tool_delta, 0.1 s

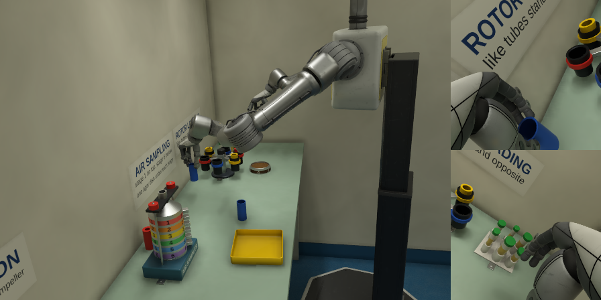R 147 537 2026, 1 100 -1, -95 1 30, 64, tips 12 11 134, 26 91 136, 7 91 136, -11 43 71. L -195 617 1581, 0 100 0, 67 0 -75, 28, tips 15 -29 134, 26 -73 135, 7 -73 135, -11 -45 62. Base. Camera 1589, -3 33 94, 100 8 0

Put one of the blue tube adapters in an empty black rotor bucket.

R500500500500500500499t500500500i500500500m500500500r500500499 L547492474500500498485t501484495i499508498m500508497r500500499
